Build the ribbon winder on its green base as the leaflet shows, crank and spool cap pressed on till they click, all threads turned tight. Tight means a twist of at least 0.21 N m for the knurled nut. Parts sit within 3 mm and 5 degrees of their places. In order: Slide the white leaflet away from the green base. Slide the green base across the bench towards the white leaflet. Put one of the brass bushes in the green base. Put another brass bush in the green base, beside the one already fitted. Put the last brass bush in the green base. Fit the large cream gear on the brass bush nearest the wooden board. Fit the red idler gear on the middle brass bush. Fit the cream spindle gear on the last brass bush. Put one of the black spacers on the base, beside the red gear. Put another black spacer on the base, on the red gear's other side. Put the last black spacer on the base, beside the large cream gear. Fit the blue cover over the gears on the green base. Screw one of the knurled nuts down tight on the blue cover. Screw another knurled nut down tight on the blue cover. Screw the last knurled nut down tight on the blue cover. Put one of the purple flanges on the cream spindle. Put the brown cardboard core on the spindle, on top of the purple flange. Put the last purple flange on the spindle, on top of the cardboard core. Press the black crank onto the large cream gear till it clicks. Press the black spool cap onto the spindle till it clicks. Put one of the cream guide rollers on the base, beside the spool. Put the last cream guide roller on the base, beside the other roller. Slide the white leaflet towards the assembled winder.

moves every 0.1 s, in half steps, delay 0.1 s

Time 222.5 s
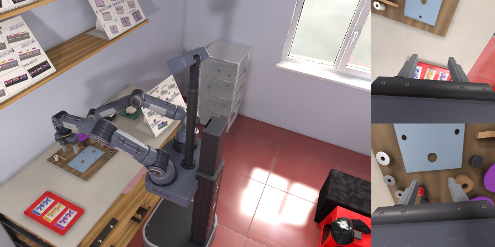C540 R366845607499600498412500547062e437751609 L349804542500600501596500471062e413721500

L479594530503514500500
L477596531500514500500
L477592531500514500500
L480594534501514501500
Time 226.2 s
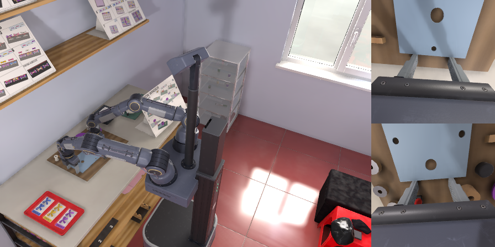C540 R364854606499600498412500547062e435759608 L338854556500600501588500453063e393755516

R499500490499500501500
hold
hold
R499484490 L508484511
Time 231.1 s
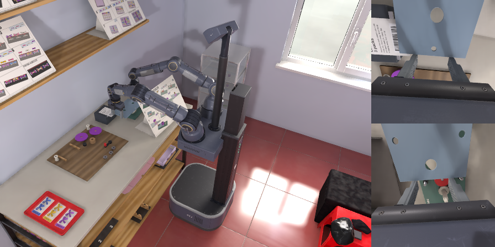C540 R415832719500600499410500544062e489746709 L391832668500600501590501456063e442745616

R512496560497494503500 L531496581504494498500
R511496559497494503500 L530496577
R510498556496494502500 L529496574504494498500
R507498545 L528498564504494498500
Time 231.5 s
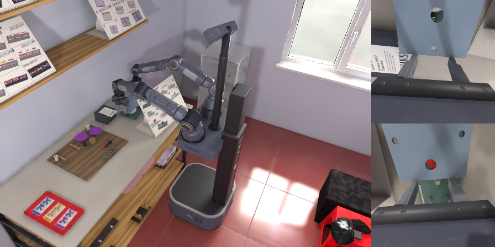C540 R418832734499600499409500541062e491748717 L395832682500600501591500459063e444748627

R505500532497496503500 L523500552
R503506517 L517506538504498498500
R500510503 L512510525
R498508493 L509508517
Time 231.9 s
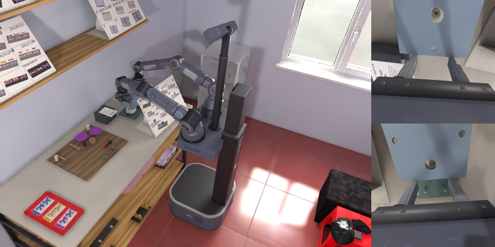C540 R419833742499600499408500539062e491750720 L398833690500600501592500461063e445751632

hold
R498498487
hold
hold
R497504486496498502500 L512502508503498500500
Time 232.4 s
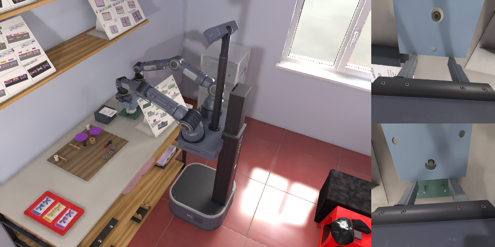C540 R420834743499600499408500539062e491751720 L398834691500600501592500461063e445751632

R497512486496496502500 L512510508503496500500
R497522486 L510520510
R497526486 L507526510
R497526486 L507524510
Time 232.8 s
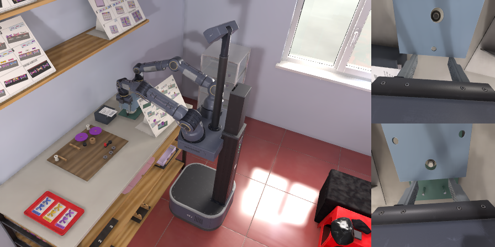C540 R419839743499600499407500537062e491753721 L399839690500600500593500463063e445752632

R498518487 L507516510
R500510486 L507508510
hold
hold
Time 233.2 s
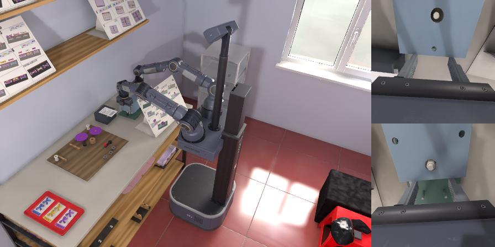C540 R419841743499600499407500537062e490755721 L399842690499600500593501463063e445754632

hold
R498502487496502502500 L506502511504502498500
R498508487 L503506511
R498512487 L503510511504502498500
R498512487 L506510511
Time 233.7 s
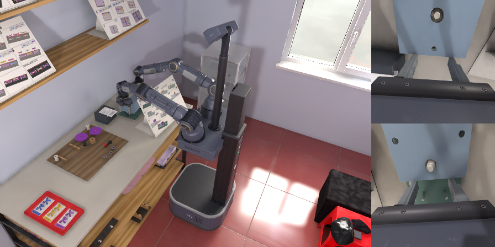C540 R419843743499600499408500538062e490756721 L398843691500600500592500461063e444756633

R498512487 L507512510
R498514487 L507514510
R498516487 L507516510
R498518487 L507516510
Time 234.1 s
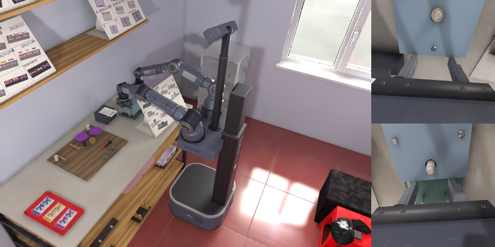C540 R419847743499600499408500538062e489758721 L398847691500600500592500461063e444758634

L507510510
R497502486
hold
hold
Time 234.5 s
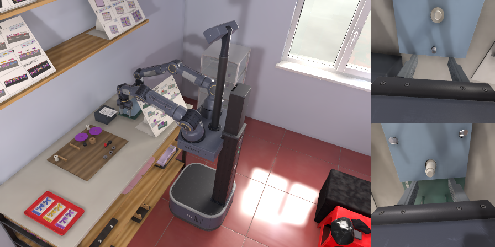C540 R419848743500600499408500538062e489759721 L398849691500600500592500461063e444759634

R500498492 L504496504
R503498497 L501496499
R504496504499500501500 L500496494
R506496508 L497498489
hold
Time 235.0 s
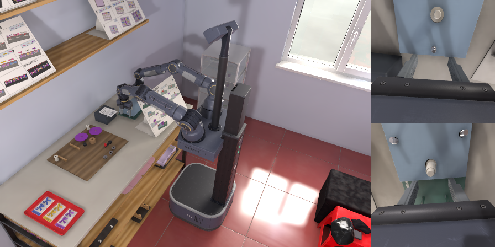C540 R420848743499600498408500538062e490759722 L398848690500600502592500461062e443758632

hold
R503498500
hold
hold
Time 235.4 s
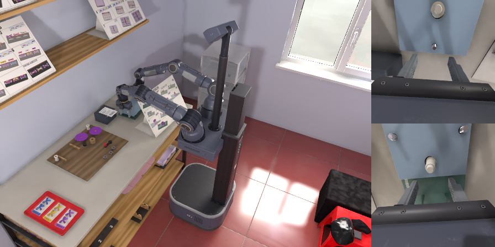C540 R420848744499600498408500538062e490759722 L398848689500600502592500461062e443758632

hold
L501498499
R503498497 L500498497
hold
L503498497
hold
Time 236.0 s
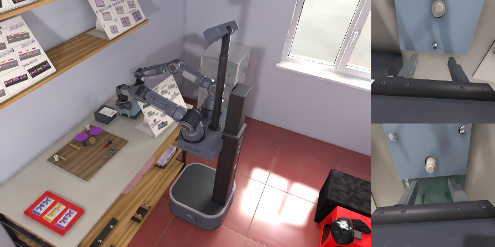C540 R420848744499600498408500538062e490758722 L397848689500600502592500461062e443758632

hold
R503476500 L503476491
R503450500 L505456480
R513424504 L507460457500492500500
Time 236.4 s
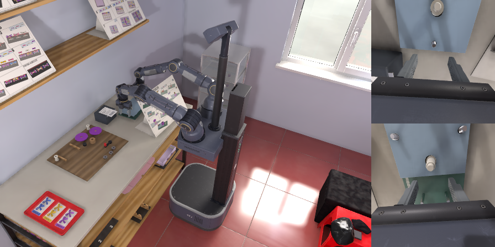C540 R420843744499600498408500538062e491755722 L398844687500600502592501461062e443754629

R524418509500502500500 L510482433500486500500
R539430520500516500500 L514494409500482500500
R555448529500530500500 L515498393500480500500e497454418
R575456540500538500500 L516500383500480500500e501456416
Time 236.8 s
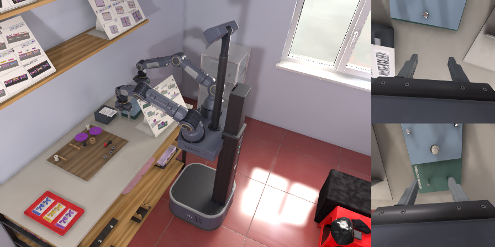C540 R428829748498600498412499548062e498742724 L400842670500600502596501473062e443743616

R586454545500540500500 L516500383500480500500
R589452548500540500500 L517500385500480500500
R590454551500540497500e554446507 L516500386500480497500
R591454549500540497500 L516500386500480497500
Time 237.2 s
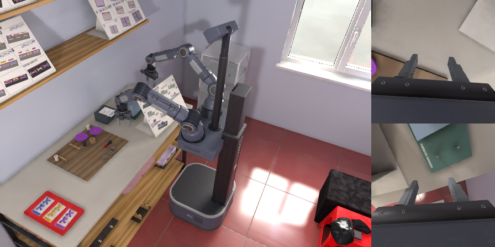C540 R446820758498600499430500572062e511727727 L403842645499600502599501487062e446734600

R591452546500540497500 L517500385500480500500
R595452539500540500500 L521500386499482501500
R594452531500542500500 L527500389500484500500
R598452518500542497500 L540498392500484500500
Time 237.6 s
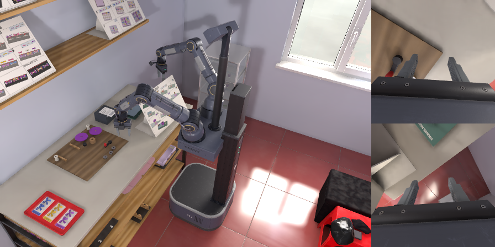C540 R465810767498600499455500589062e525716727 L407842621499600503600501501062e451727586

R601452506500542497500 L550498396499482499500
R604452494500544500500 L562496402499478499500
R601456482500544500500 L570496410500476500500
R600458472500542497500 L582494418500476500500
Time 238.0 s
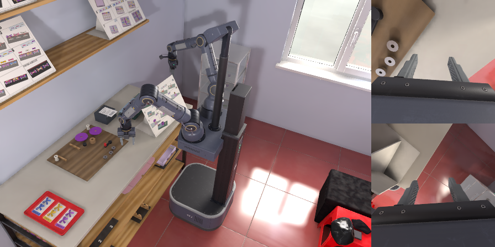C540 R486800766498600500485500599062e542706722 L419842600499600502599501516062e461720576

R601458465500540497500 L589494422500476500500
R598460463499540499500 L589494428500478500500
R598460463499540499500 L591494429499480499500
R598460463500540497500 L591494429499480499500
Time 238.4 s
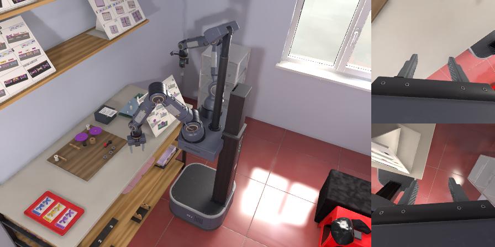C540 R507792758498600500516500599062e565700715 L438841584498600502595501533062e473713570

R596460464500538497500 L588494429500480500500
R585464467499534499500 L589494428501480499500
R571470473499528499500 L591494429501480499500
R554478480500522497500 L594494426499480499500
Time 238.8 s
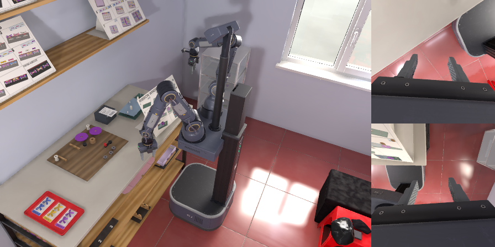C540 R527784751499600500542500591062e587702710 L460840567498600502588500548062e486708565

R536484487500514497500 L592494427499480499500
R518492492 L591494426500480500500
R507498498500502500500 L588494429500480500500
L591494426499480499500
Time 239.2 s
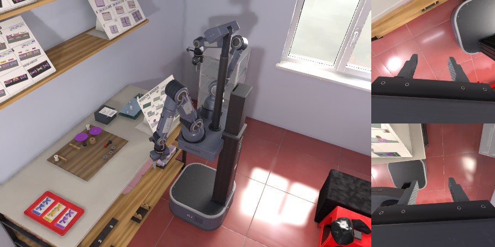C540 R530783750500600500546500589062e593703708 L476839554498600502581501559062e496705564

L589494428499482499500
L589494428499482499500
L591494429500480500500
L594494426500480500500
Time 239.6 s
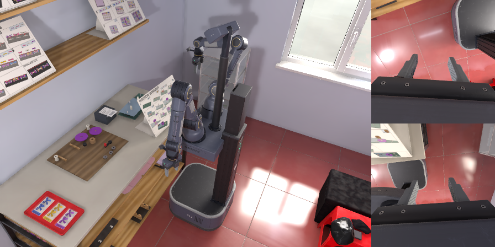C540 R530783750500600500546500589062e593703708 L498837537497600502570501572062e501704562

R500498500 L591494429499482499500
L580496438500484497500
L569496447501484499500
L551496460500488500500
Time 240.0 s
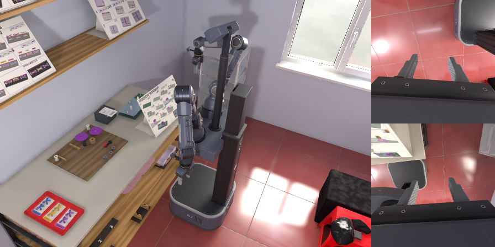C540 R530782750500600500546500589062e593703708 L512836525498600502561500579062e504707556

L533498473499494499500
L517500488499496499500e496506493
hold
L500498500500500500500
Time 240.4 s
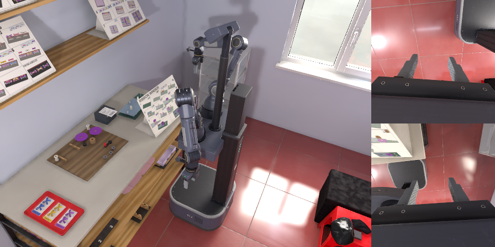C540 R530782750500600500546500589062e593704708 L517836522498600501558500581062e504708554

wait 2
L500500500
hold
R499502501 L499500501
L499502501
hold
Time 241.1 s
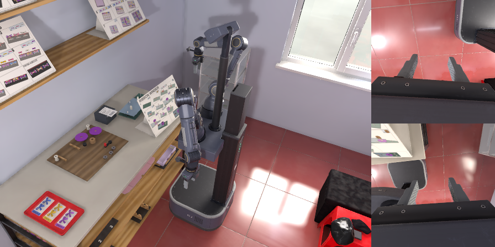C540 R530783750500600500546500589062e593703708 L517836522498600501559500581062e504708554

hold
hold
B500500498
B499501494
B497503487
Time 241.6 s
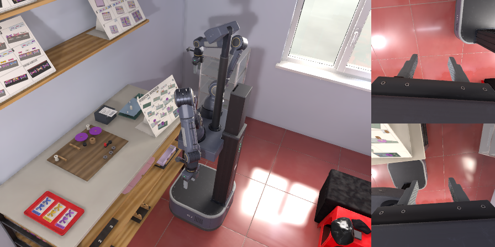C540 R531783750500600500547500588062e593703708 L516837522498600501559500580062e504708554

B495505480
B493507473
B492509467
B490511460
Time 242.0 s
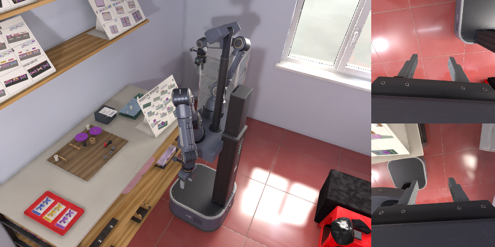C540 R539783748500600500552500585062e600703701 L510837521498600501564500577062e499708554

B489512454
B488514448
B487515442
B486516438
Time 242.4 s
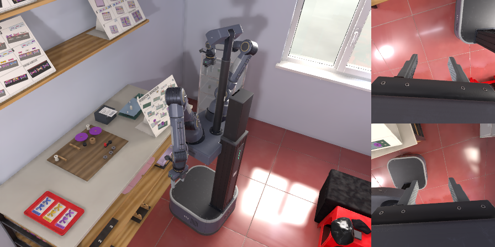C540 R557783742500600500564500577062e611703685 L496836522498600502574500567062e489708556

B485517433
B483519428
B482521424
B482521422
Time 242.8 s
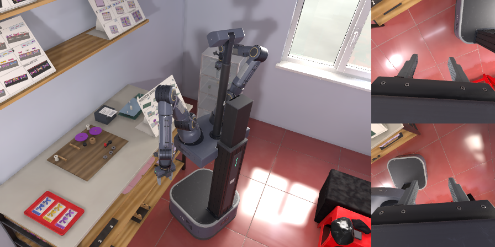C540 R581783729500600500578500563062e622703662 L476836526499600502586500550062e476708561

B482521419
B481523415
B481523414
L498500500 B481523414
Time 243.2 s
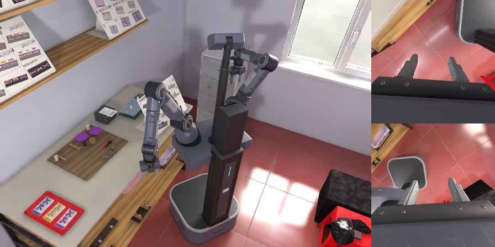C540 R604783708500600500591500542062e629703633 L454836535499600502596500528062e462708570

B480524412
B481523415
B481523415
B481523415
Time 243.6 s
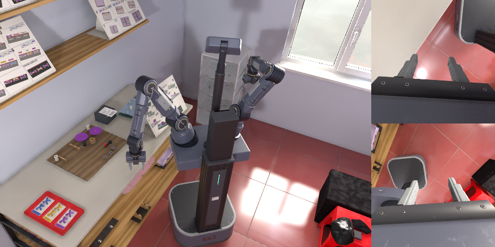C540 R625783676500600500599500514062e628703601 L432836554500600502600500500062e451708583

B481522417
B482521422
B482521422
B484519427
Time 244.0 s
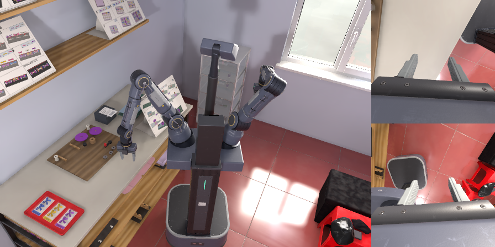C540 R634783650500600500600500494062e620703572 L420836570500600502598500479062e444708596

B484518429
R501500502 B485517434
B486516439
B487515445
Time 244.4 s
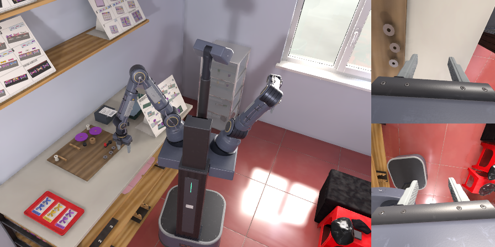C540 R638783623500600500596500473062e608703551 L412836589501600502591500459062e440708609

B489513452
B490512456
B491510462
B493507470
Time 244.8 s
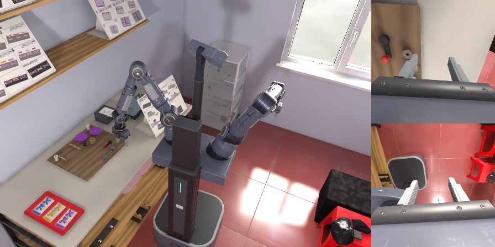C540 R636783605500600500592500460062e598703538 L408837602501600502585500447062e439708618

B494506476
B496504483
B498503491
hold
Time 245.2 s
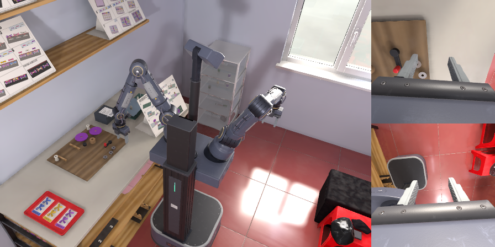C540 R635783596500600500589500454062e594703533 L407837609501600502581500442062e439708621

hold
hold
hold
hold
E503500
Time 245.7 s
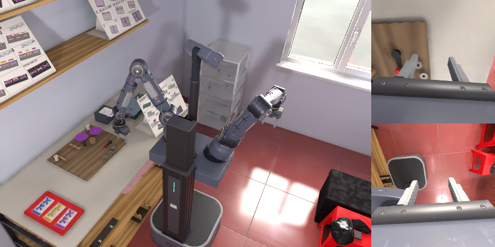C540 R635783596500600500589500454062e594703533 L407837609501600502581500442062e439708621

E518500
E543501
E573501
E603501
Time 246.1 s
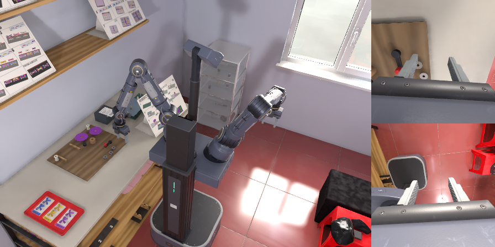C540 R635783596500600500589500454062e594703533 L407837609501600502581500442062e439708621

E628501
E648501
E662502
E669502
